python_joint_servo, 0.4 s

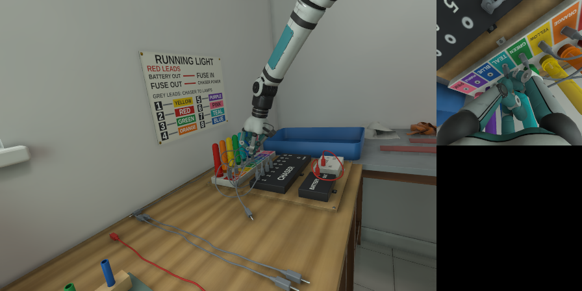R joints 22 48 88 15 29 -37, 693 -222 74, 31 2 -95, 95 4 31, 23, tips 0 30 93, 9 -2 146, 10 -6 121, 6 -15 111, -9 -2 146. Torso joints 659. Base. Camera 308 489 319, 59 -77 -24, -80 -58 -13
arm.servo_j([0.386, 0.832, 1.530, 0.270, 0.511, -0.646])
arm.gripper.move(0.023)
arm.move_thumb(0.000, 0.030, 0.093)
arm.move_index(0.009, -0.002, 0.146)
arm.move_middle(0.010, -0.006, 0.121)
arm.move_ring(0.006, -0.015, 0.111)
arm.move_little(-0.009, -0.002, 0.146)
torso.move(0.659)
base.move(0.000, 0.000, 0.000)

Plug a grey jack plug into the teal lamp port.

arm.servo_j([0.387, 0.837, 1.530, 0.273, 0.506, -0.650])
arm.gripper.move(0.024)
arm.move_thumb(0.000, 0.028, 0.100)
arm.move_index(-0.002, 0.001, 0.139)
arm.move_middle(0.006, -0.009, 0.116)
arm.move_ring(0.013, -0.018, 0.100)
arm.move_little(0.002, 0.000, 0.140)
